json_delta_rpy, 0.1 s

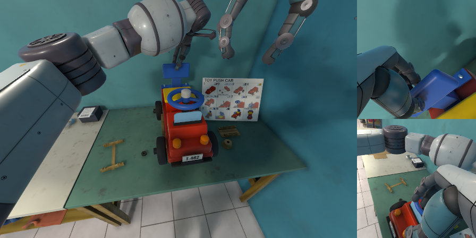R 450 -185 1362, -19 16 -97, 69 72 -2, 53, tips 21 21 153, 34 95 155, 9 94 154. L 900 -106 1199, 0 33 -94, -100 -3 -1, 16, tips 21 -39 153, 33 -76 155, 9 -76 154. Base. Head -9 41. Camera 214 -12 1414, 74 -11 -66, -15 -99 0

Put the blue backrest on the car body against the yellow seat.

{"left": {"grip": 0.02, "thumb": {"thumb_x": -2.0, "thumb_y": 7.2, "thumb_z": 3.5}, "index": {"index_x": 0.7, "index_y": -4.1, "index_z": 1.9}, "middle": {"middle_x": 0.5, "middle_y": -3.4, "middle_z": 0.9}}}
